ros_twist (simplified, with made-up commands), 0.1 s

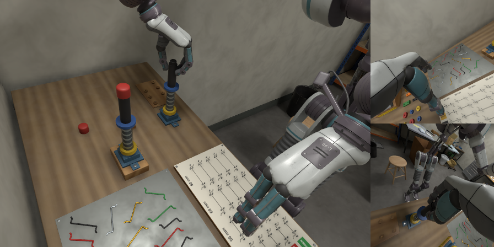R 488 -360 229, 0 -1 -100, -69 72 -1, 23, tips 22 33 153, 34 76 155, 9 77 155. L 585 144 255, 0 0 -100, -100 0 0, 119, tips 21 13 152, 30 -130 154, 6 -130 154. Base. Camera 874 216 644, -46 -56 -69, -83 55 11

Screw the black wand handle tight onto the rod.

right_twist: {linear: {x: 0.000, y: -0.006, z: 0.000}, angular: {x: 0.02, y: 0.00, z: -1.36}}
right_gripper: {position: 0.005}
right_thumb: {thumb_x: 0.009, thumb_y: 0.119, thumb_z: -0.040}
right_index: {index_x: -0.006, index_y: -0.053, index_z: -0.020}
right_middle: {middle_x: -0.007, middle_y: -0.055, middle_z: -0.029}
left_twist: {linear: {x: 0.000, y: 0.000, z: 0.000}, angular: {x: 0.00, y: 0.00, z: 0.00}}
left_gripper: {position: 0.119}
left_thumb: {thumb_x: 0.000, thumb_y: 0.000, thumb_z: 0.000}
left_index: {index_x: 0.000, index_y: 0.000, index_z: 0.000}
left_middle: {middle_x: 0.000, middle_y: 0.000, middle_z: 0.000}
cmd_vel: {linear: {x: 0.000, y: 0.000}, angular: {z: 0.00}}
